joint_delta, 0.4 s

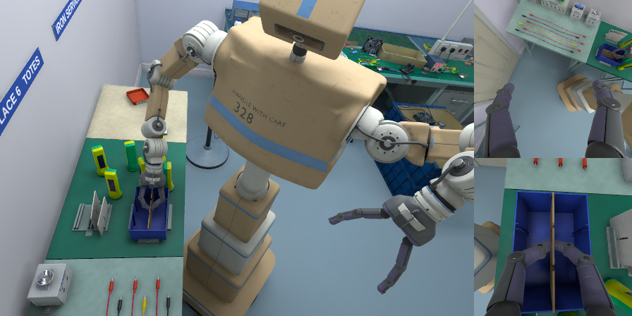R joints -13 44 -37 99 -13 -27 117, 277 -262 78, 45 30 -84, 62 -78 6, 0, tips 0 -7 144, 0 6 146. L joints 30 116 9 143 -60 33 -136, 278 339 566, 42 -27 -87, -44 -90 7, 126, tips 0 75 146, 0 -74 147. Torso joints 735. Base. Camera 669 205 1076, -61 -27 -74, -56 81 17

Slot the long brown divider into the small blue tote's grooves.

R498501501504498496502506t500494500i500507500 L500501501500500501500500 B500500500
